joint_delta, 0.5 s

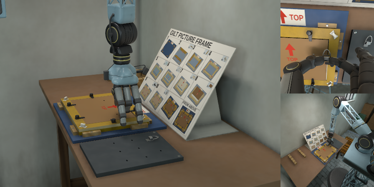R joints 19 60 1 120 52 -1 25, 533 -147 59, 0 1 -100, -9 -100 -1, 11, tips 0 -20 158, 30 95 176, 0 14 160, -30 97 175. Torso joints 820. Base. Camera 26 -1308 538, 42 85 -31, 90 -45 0

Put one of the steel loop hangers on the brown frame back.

R483512541515514458523489t500505498i500499500m500494497r500499500 B500500500
